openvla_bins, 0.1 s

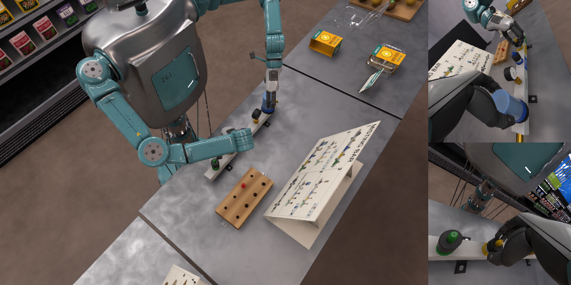R 61 15 1115, 8 52 85, -32 -80 52, 37, tips 15 21 125, 21 72 125, 4 73 126. L 233 -188 1183, 10 51 85, 2 -86 51, 60, tips 15 -9 125, 21 -85 126, 4 -84 126. Base. Camera 1049, -9 -52 -85

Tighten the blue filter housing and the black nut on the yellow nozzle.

128 128 128 126 110 99 97 128 128 128 128 128 128 128 128 128 128 128 128 125 113 103 160 128 128 128 128 128 128 128 128 128 128 128 128
